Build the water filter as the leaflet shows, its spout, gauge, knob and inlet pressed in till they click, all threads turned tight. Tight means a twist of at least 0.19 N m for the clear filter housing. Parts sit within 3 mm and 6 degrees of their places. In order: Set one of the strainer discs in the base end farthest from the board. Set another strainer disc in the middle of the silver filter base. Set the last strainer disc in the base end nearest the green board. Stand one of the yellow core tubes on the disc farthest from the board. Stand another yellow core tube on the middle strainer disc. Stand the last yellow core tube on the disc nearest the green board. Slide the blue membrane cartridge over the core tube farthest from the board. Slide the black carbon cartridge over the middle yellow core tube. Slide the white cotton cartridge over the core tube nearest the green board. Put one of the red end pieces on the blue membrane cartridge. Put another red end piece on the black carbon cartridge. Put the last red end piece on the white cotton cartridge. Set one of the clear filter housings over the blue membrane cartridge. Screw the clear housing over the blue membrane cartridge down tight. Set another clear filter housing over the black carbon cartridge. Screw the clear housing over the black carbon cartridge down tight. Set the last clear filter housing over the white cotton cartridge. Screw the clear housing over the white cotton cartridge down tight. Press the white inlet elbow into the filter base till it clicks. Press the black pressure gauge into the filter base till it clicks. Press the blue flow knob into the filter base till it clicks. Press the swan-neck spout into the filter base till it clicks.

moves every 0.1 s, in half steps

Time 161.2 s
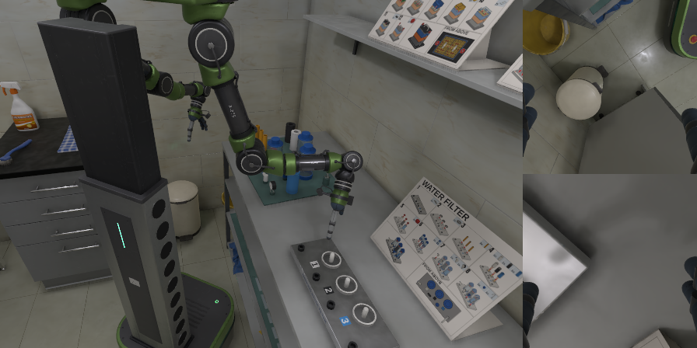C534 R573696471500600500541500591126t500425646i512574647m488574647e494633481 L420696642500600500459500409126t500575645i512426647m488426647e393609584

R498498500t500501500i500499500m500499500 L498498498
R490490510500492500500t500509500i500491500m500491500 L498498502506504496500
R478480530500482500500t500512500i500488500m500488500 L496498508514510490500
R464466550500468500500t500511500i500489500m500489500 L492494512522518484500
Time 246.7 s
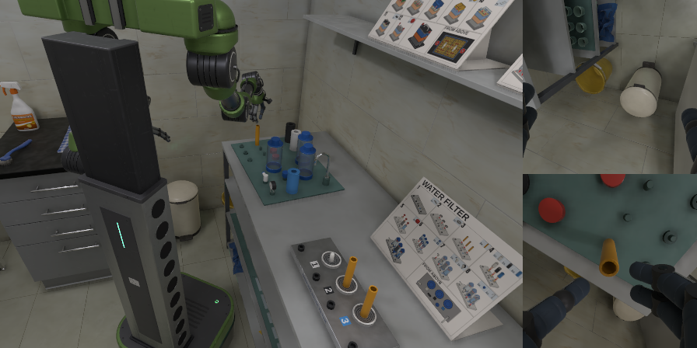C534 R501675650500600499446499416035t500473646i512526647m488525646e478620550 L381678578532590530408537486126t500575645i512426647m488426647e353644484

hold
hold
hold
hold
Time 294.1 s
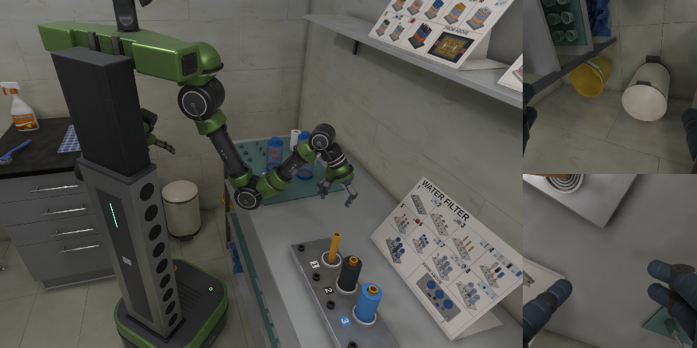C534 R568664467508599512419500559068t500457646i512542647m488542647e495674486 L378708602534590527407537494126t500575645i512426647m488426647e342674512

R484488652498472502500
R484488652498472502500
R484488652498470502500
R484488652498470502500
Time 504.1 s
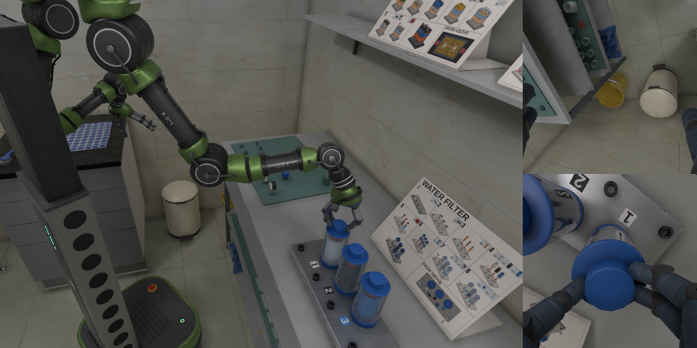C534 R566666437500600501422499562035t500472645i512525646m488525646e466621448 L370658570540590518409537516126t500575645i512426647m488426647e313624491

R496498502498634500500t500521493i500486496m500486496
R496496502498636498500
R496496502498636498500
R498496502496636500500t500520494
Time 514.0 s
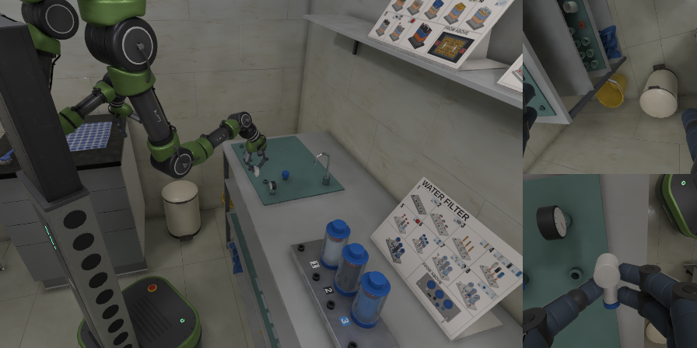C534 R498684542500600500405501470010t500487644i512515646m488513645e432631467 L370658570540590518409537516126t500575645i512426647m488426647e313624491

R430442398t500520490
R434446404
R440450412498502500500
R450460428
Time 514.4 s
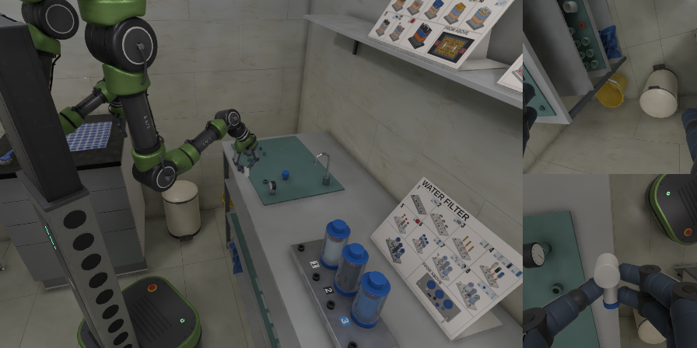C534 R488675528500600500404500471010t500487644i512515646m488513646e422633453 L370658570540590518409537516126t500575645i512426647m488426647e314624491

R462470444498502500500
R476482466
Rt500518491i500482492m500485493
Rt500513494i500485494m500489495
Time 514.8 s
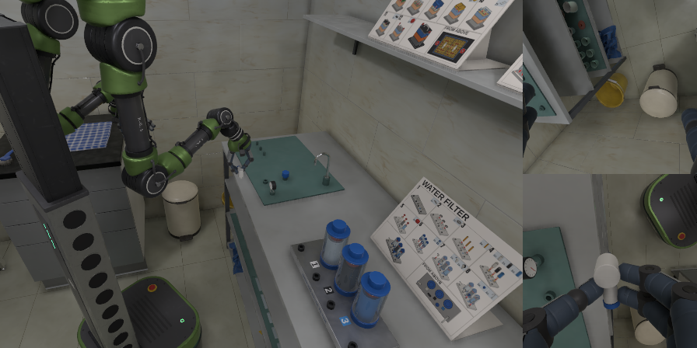C534 R484672521500600500404500472010t500487644i512515646m488513646e418634447 L370658570540590518409537516126t500575645i512426647m488426647e313624491

hold
hold
Ri500486494 B500498500
B499491500
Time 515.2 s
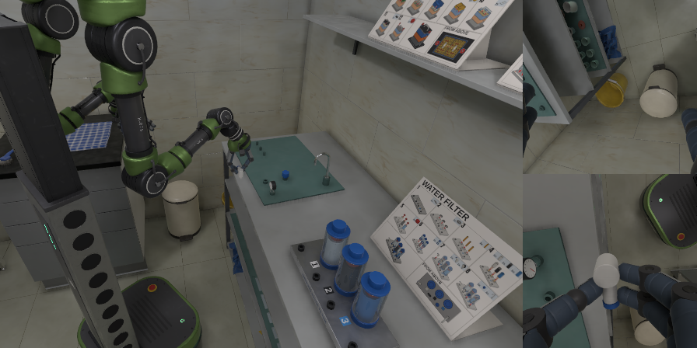C534 R483671520500600500404500472011t500486644i512515646m488512645e418634447 L370658570540590518409537516126t500575645i512426647m488426647e314624491

B498481500
B496470500
B495461500
B495452500
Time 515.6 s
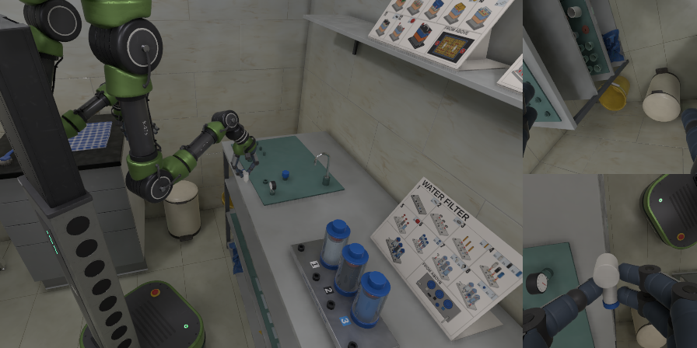C534 R490671512500600499404500472011t500486644i512515646m488512645e425634438 L377658562540590518409538516126t500575645i512426647m488426647e321624482

B494446500
B493441500
B493437500
B493435500
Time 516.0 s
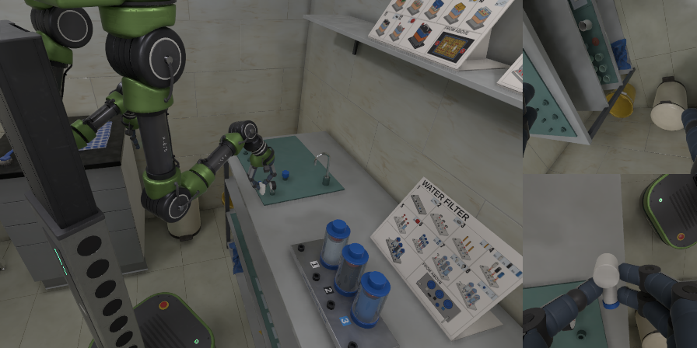C534 R507671492500600499404500472011t500486644i512515646m488512645e442634419 L394658542540590518409538516126t500575645i512426647m488426647e338624463

B492435500
B492437500
B493440500
B494444500
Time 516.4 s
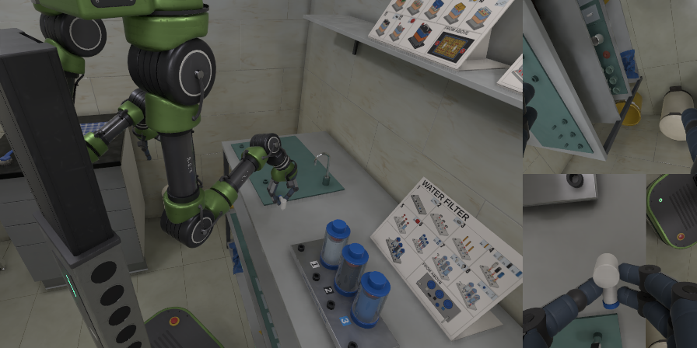C534 R525671471500600500404500472011t500486644i512515646m488512645e459634398 L412658521540590518409537516126t500575645i512426647m488426647e355624442

B495450500
B495458500
B496467499
B497477500
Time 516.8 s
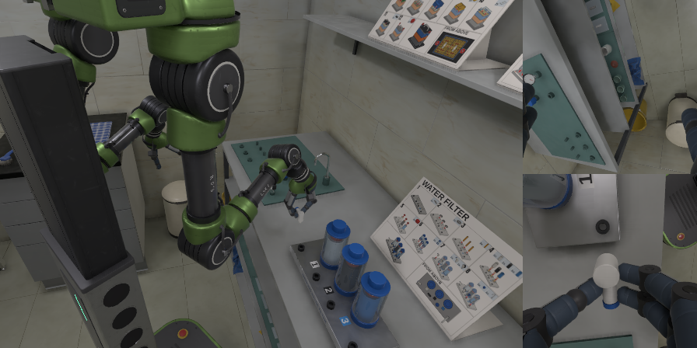C534 R538672457500600500404500472011t500486644i512515646m488512645e472634384 L424658507540590518409537516126t500575645i512426647m488426647e367624428

B499487500
hold
hold
hold
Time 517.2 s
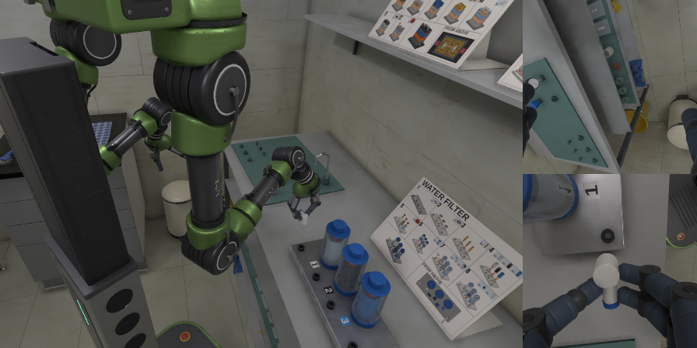C534 R540671454500600500404500472011t500486644i512515646m488512645e474634381 L426658504540590518409537516126t500575645i512426647m488426647e370624425

hold
Rt500513495i500485494
hold
hold
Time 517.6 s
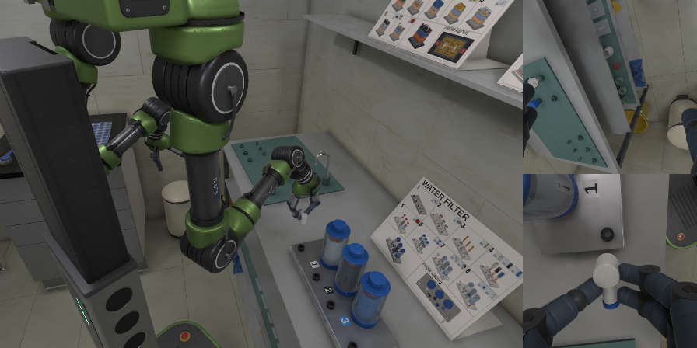C534 R539671455500600500404500472011t500486644i512514646m488512645e474634381 L426658505540590518409537516126t500575645i512426647m488426647e370624425

hold
hold
hold
R498508500e500508500 L498508500e500508500
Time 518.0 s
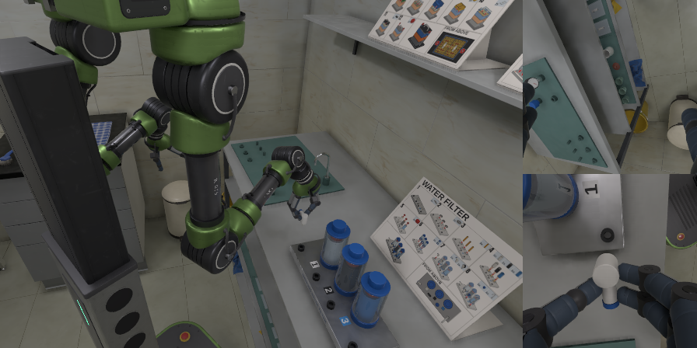C534 R539671455500600500404500472011t500486644i512514646m488512645e474634381 L426658505540590518409537516126t500575645i512426647m488426647e370624425

R500522498e500524500 L500522498e500524500
R500542498e500540500 L500542498e500540500
R500558498e498552498 L500558498e498550498
R498566498e498556498 L498566498e498554496
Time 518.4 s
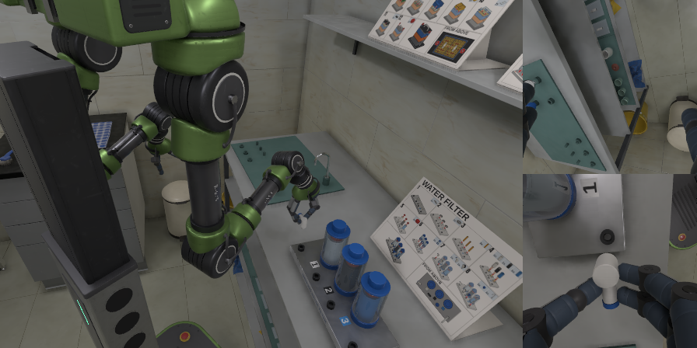C534 R539676455500600500404500472011t500486644i512514646m488512645e474638381 L426662505540590518409537516126t500575645i512426647m488426647e369629425

R498564500e498558498 L498564500e498556498
R498560500e500558500 L498560500e500556498
R500550500e500558502 L498550498e500558502
R500534498e502548502 L500534498e502550504
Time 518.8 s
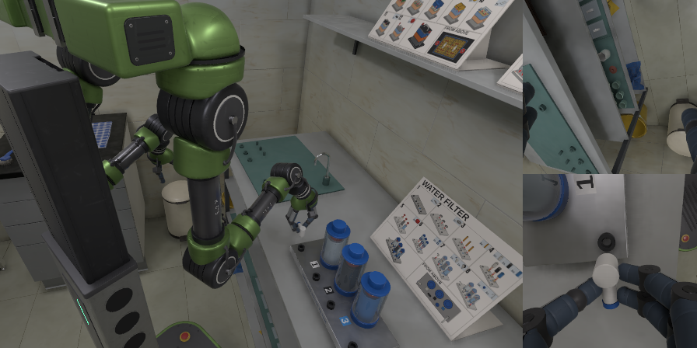C534 R539686455500600500404500472011t500486644i512514646m488512645e474647381 L426672505540590518409537516126t500575645i512426647m488426647e369638425

hold
hold
hold
hold
R500498494
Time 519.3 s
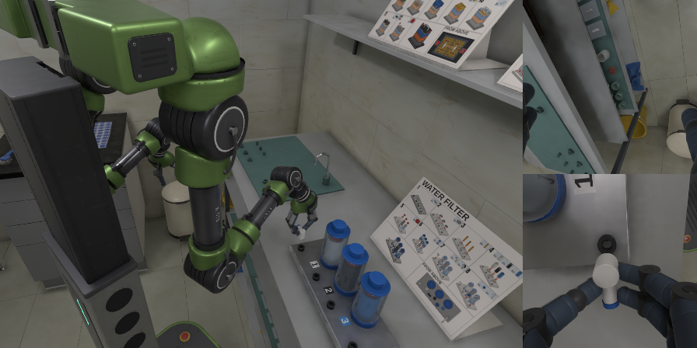C534 R540689455500600500404500472011t500486644i512514646m488512645e474651381 L426675505540590518409537516126t500575645i512426647m488426647e370642426

R504496490500502500500
R504506490
R502516492
R500518496
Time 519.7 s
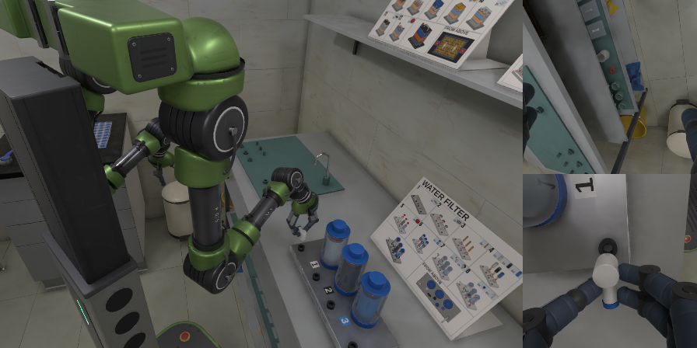C534 R540689454500600500404500473011t500486644i512514646m488512645e473651381 L426675505540590518409537516126t500575645i512426647m488426647e369642426

R498512498
hold
hold
hold
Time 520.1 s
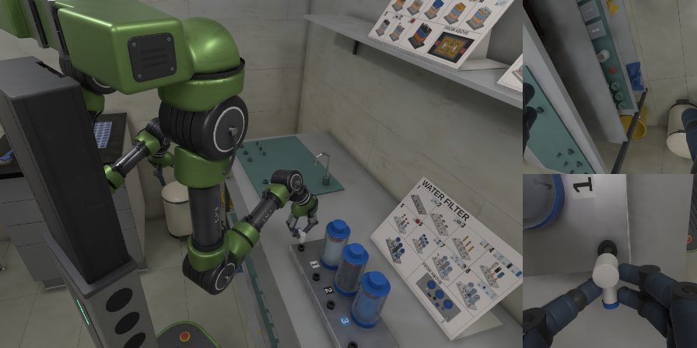C534 R540691453500600500404500473011t500486644i512514646m488512645e473651380 L426675505540590518409537516126t500575645i512426647m488426647e369642426

hold
R500502498500502498500
R500506496498504498500
R500510496496506498500
R500512496496506498500
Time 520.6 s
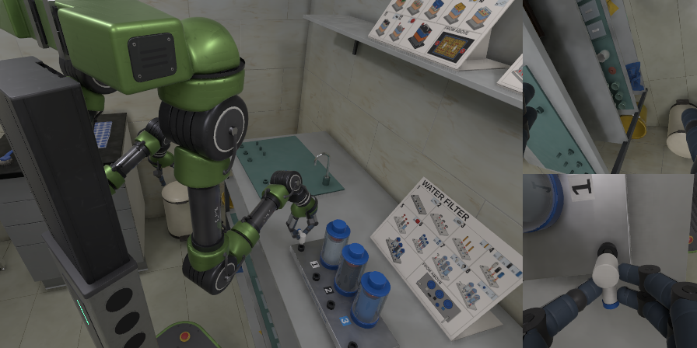C534 R540692453501600498403500475011t500486644i512514646m488512645e473651380 L426675505540590518409537516126t500575645i512426647m488426647e369642426

R500514498
R500514498
R500514498
R500514498
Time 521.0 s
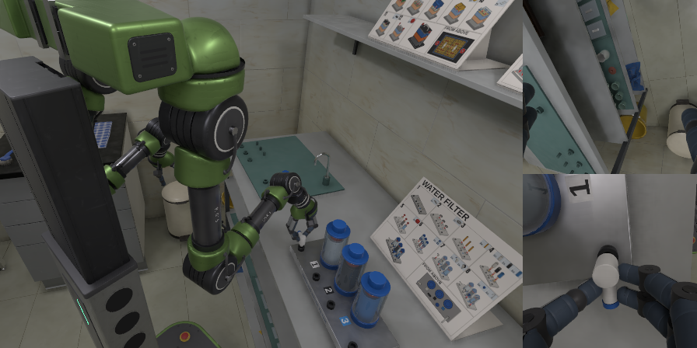C534 R540695453501600497403501476011t500486644i512514646m488512645e473651380 L426675505540590518409537516126t500575645i512426647m488426647e369642426

R500516498
R498516500
R498514500
R498514498
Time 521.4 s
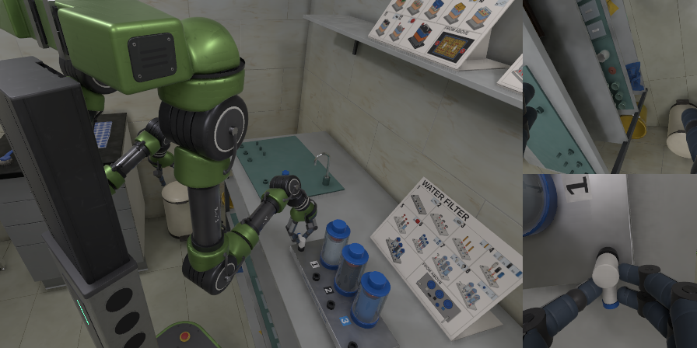C534 R540697453501600497403501476011t500486644i512514646m488512645e473651380 L426675505540590518409537516126t500575645i512426647m488426647e369642426

R500514498
R500516498
R500516500i500484493m500488495
R500518498t500516493i500482492m500486494
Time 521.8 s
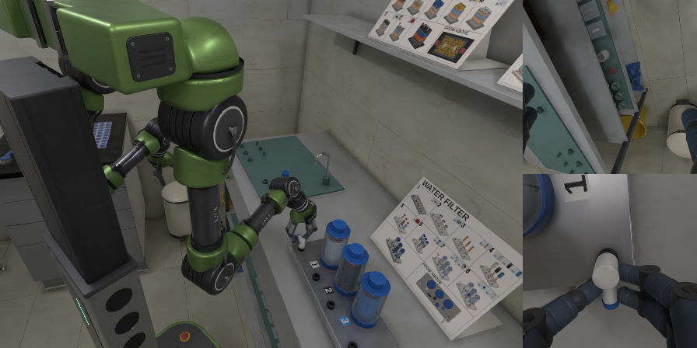C534 R540699453502600498403501476010t500486644i512514646m488512645e473651380 L426675505540590518409538516126t500575645i512426647m488426647e369642426

R500522498t500519492i500481491m500484493
R500524498t500520491i500480491m500483492
Rt500522489i500482493m500484493
hold
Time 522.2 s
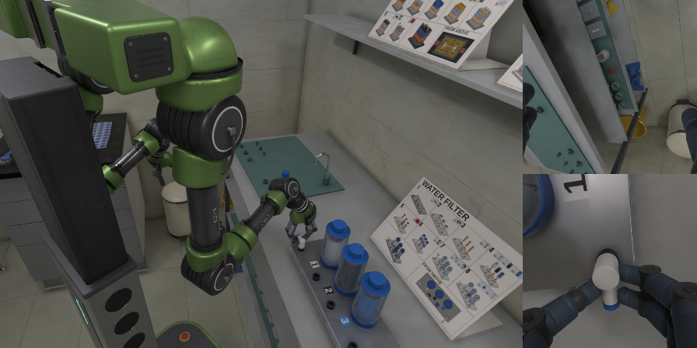C534 R540699453502600498403502476010t500487643i512514645m488512645e473651380 L425675504540590518409538516126t500575645i512426647m488426647e369641426

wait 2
R500516498
R500512498
R500506498
R500502498
R498498498
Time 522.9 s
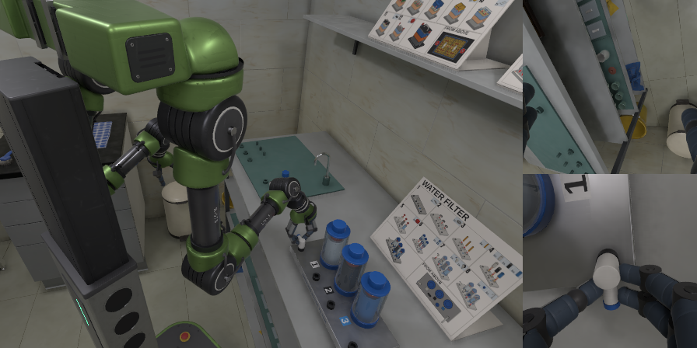C534 R540699453502600498403501476010t500487643i512515645m488513645e473651380 L426675505540590518409538516126t500575645i512426647m488426647e369642426

R498496498
R498494500
R498494500
R498492500t500519491i500482493m500485494
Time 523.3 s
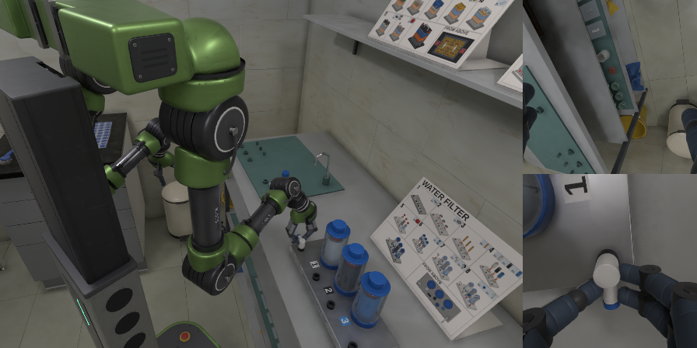C534 R540699453501600497403501476010t500486643i512515646m488513645e473651380 L426675505540590518409537516126t500575645i512426647m488426647e370642426

R500490500t500520490
Rt500521489i500481491m500483493
R500488500
hold
R498498500
hold
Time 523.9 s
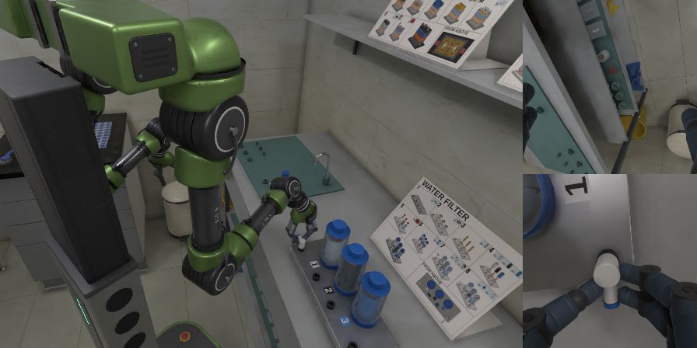C534 R540698453501600497403501476010t500486644i512515646m488513646e473651380 L426675505540590518409537516126t500575645i512426647m488426647e370642426

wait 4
R498498500
hold
hold
hold
Rt500515493i500486494m500488495
Rt500504499i500496499m500496499
Rt500499500i500501500m500501500
R500492502t500498500i500502500m500502500
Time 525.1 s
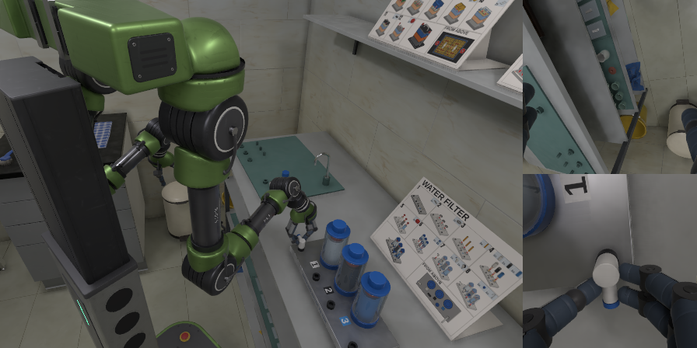C534 R540698453501600498403501476013t500484644i512516647m488514646e473651380 L426675505540590518409537516126t500575645i512426647m488426647e369642426

R498466504t500497500i500503500m500503500
R496440512t500496500i500505500m500505500
R488434544500498500500t500492501i500508500m500509500
R478446580t500493501
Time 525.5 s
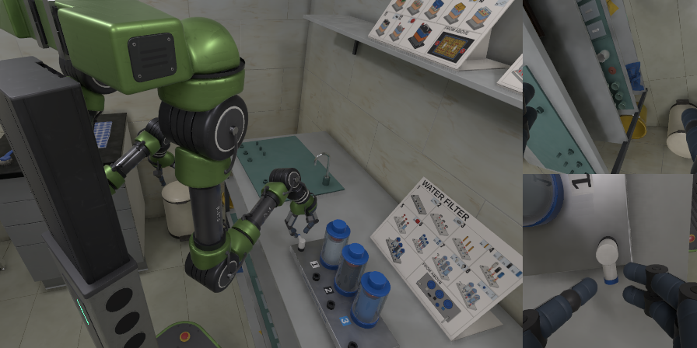C534 R539690456502600498403501476025t500479645i512522647m488520646e474651382 L426675505540590518409537516126t500575645i512426647m488426647e369642426

R468464612500496502500t500494501m500506501
R464476630500496502500
R462484636502496502500
R462486638502496502500m500501500
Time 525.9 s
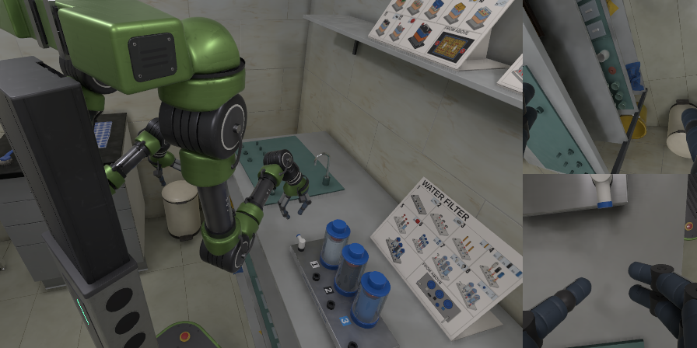C534 R534687476501600498404501474033t500474645i512525647m488524647e481650395 L426675505540590518409537516126t500575645i512426647m488426647e369642426

R462488636502494502500
R462486636
R462486636502496500500
R462486638502496500500
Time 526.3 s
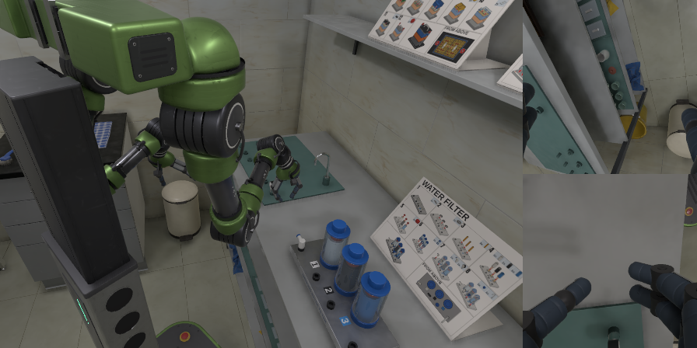C534 R529685498501600498404500471033t500474645i512525647m488525647e485646412 L426675505540590518409537516126t500575645i512426647m488426647e369642426

R462486638502494500500
R462486636
R462486636504496502500
R462490634504496502500
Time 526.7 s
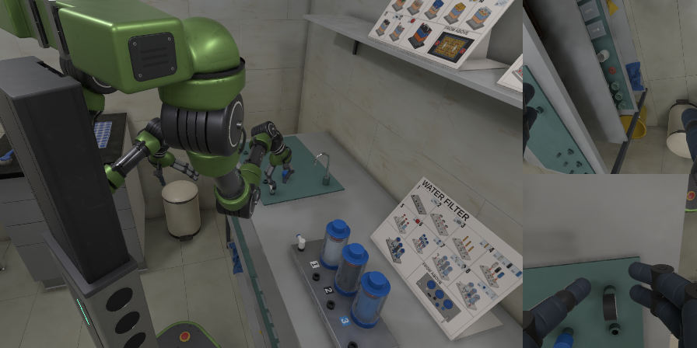C534 R523683520500600498405500469034t500474645i512525647m488525647e486638430 L426676505540590518409537516126t500575645i512426647m488426647e369642425

R466500622504496502500
R470514604502496500500
R480530570
R488538538502498500500
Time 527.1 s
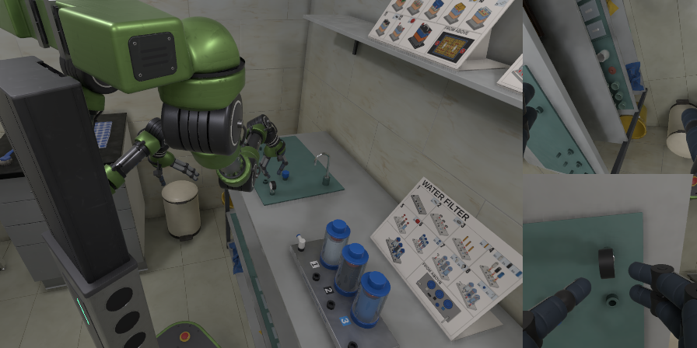C534 R518686536500600499406500467034t500474645i512525647m488525647e486627445 L426676505540590518409537516126t500575645i512426647m488426647e369641425

R496532512
hold
hold
hold
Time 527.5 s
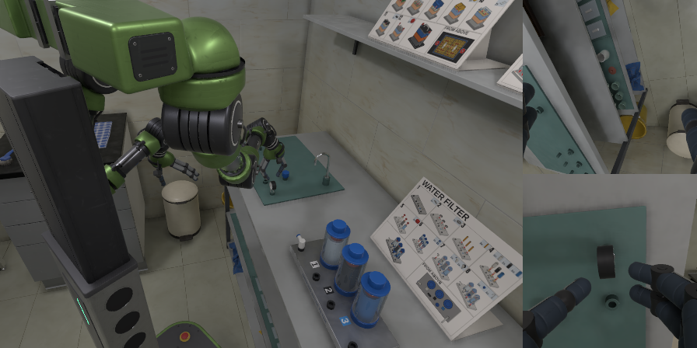C534 R518689537500600500406500467034t500474645i512525647m488525647e486625447 L426675505540590518409538516126t500575645i512426647m488426647e369641425

hold
hold
R504512496500502500500
R508524494502506500500
R508536494
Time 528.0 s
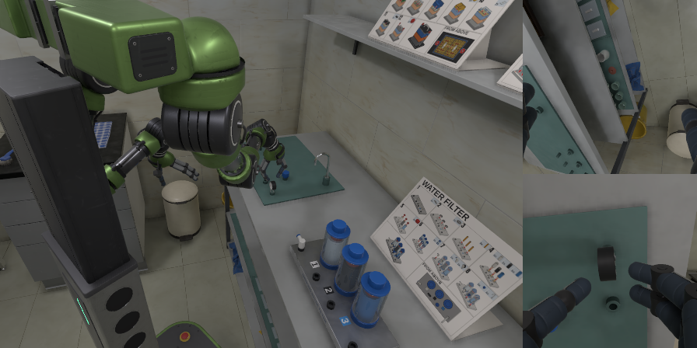C534 R519691537500600500405500468034t500474645i512525647m488525647e487625447 L426676505540590518409538516126t500575645i512426647m488426647e369641425

R506540496
R502542496
R500540498
R500534498
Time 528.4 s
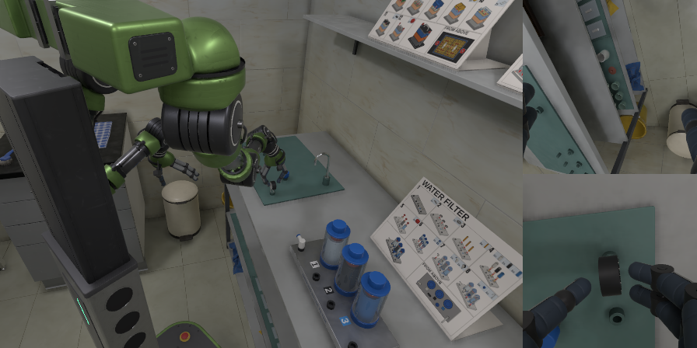C534 R519698537500600500405500469034t500474645i512525647m488525647e487624448 L426676505540590518409537516126t500575645i512426647m488426647e369641425

R500526498
hold
hold
hold
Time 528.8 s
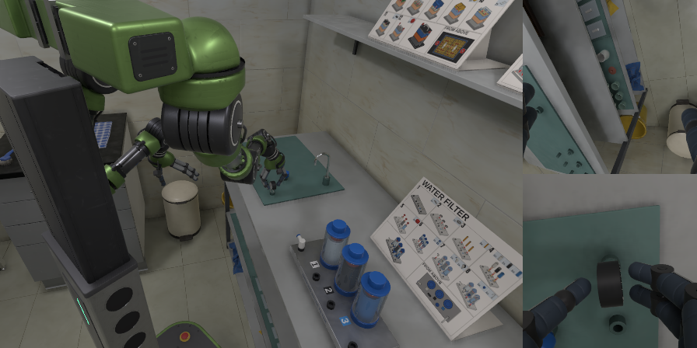C534 R519701537500600500405500469034t500474645i512525647m488525647e487623449 L426676505540590518409538516126t500575645i512426647m488426647e369641425

hold
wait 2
Rt500508500i500492500m500492500
Rt500502500i500498500m500498500
Rt500511497i500491498m500491498
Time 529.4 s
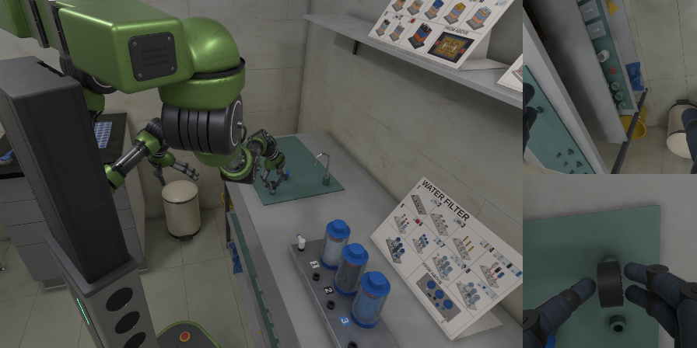C534 R519701537500600500405500469025t500479645i512521647m488521647e487623449 L426676505540590518409538516126t500575645i512426647m488426647e369641425

Rt500505500i500495500m500495500
hold
Rt500502502i500497501m500497501
Rt500503499i500497499m500497499
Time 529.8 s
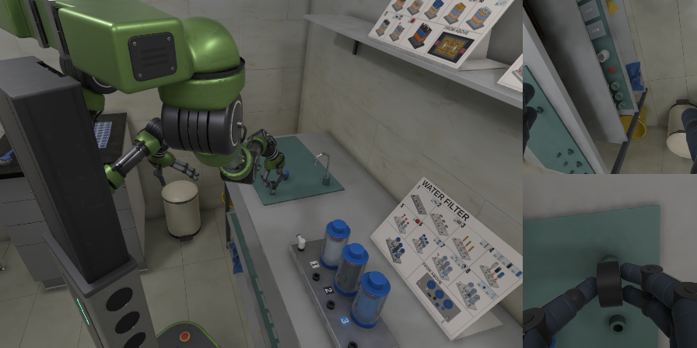C534 R519701537500600500405500469016t500483646i512516647m488517647e487623449 L426675505540590518409538516126t500575645i512426647m488426647e369641425

R500500496t500513494i500490496m500489496
Rt500521488i500483492m500483492
Rt500518491i500485494m500485494
Rt500518492i500484494m500483494
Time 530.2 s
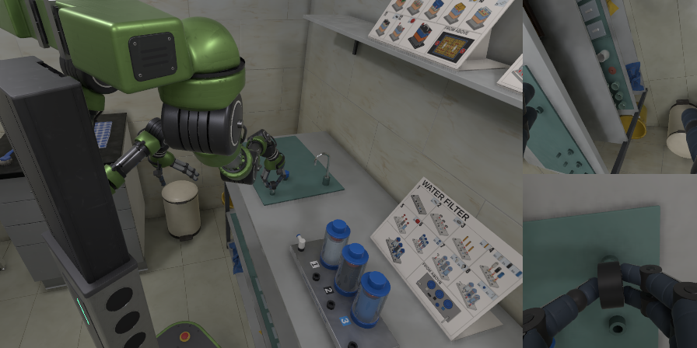C534 R519702537500600500405500469012t500486644i512515646m488515646e487623449 L426676505540590518409538516126t500575645i512426647m488426647e369641425

Rt500520490i500482492m500482492
R500478498t500521490i500481492m500481492
R500444496
R506418478
R514410444
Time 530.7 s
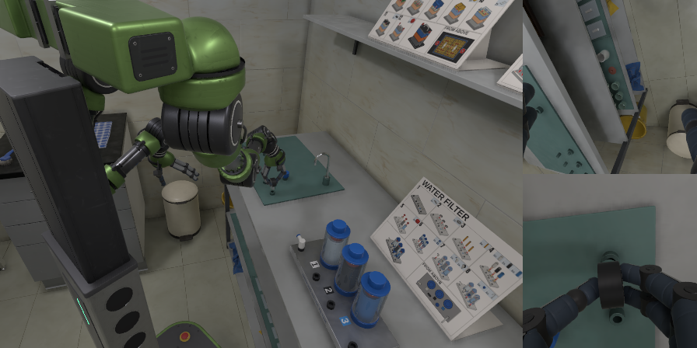C534 R519695537500600501405500469012t500486644i512515646m488515646e487625447 L426676505540590518409538516126t500575645i512426647m488426647e369641425

R522418406500502500500
R530434376
R534446360498502500500
R536454354
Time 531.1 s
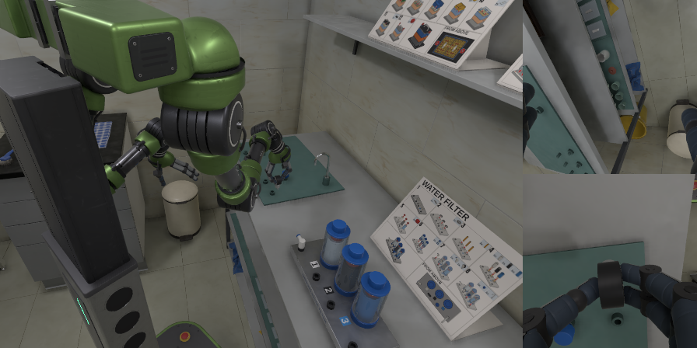C534 R524684521500600501405500470012t500486644i512515646m488515646e487637431 L426675505540590518409538516126t500575645i512426647m488426647e369641425

R536456352
R538458352498502502500
R538458352
R536458352t500520491i500482493m500482493
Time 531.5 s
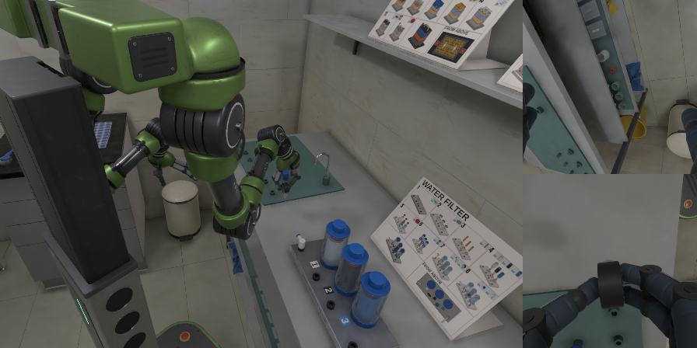C534 R530677498500600501404500471012t500486644i512515646m488515646e486645414 L426675505540590518409538516126t500575645i512426647m488426647e369642425

R536458352498502500500
R536458352
R538458352
R536458352
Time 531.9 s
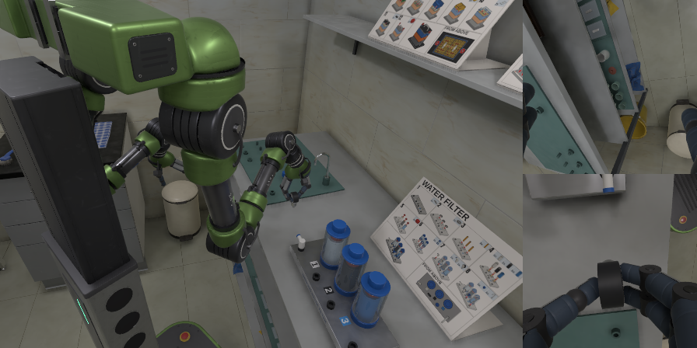C534 R536671475499600501404500472012t500486644i512515646m488515646e483649400 L426675505540590518409538516126t500575645i512426647m488426647e369642425

R538458354498502500500t500519491i500483493m500483493
R536458354
R536458354
R534458354
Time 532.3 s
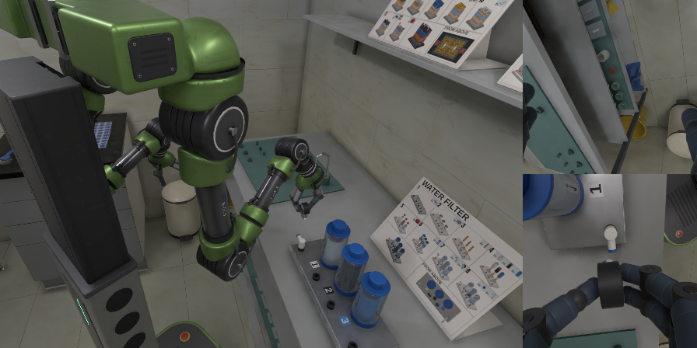C534 R542664453499600501404499472012t500486644i512515646m488515646e479651388 L426675505540590518409538516126t500575645i512426647m488426647e370642425

R534472356498502500500
R534496358t500518492
R532536372
R526576392
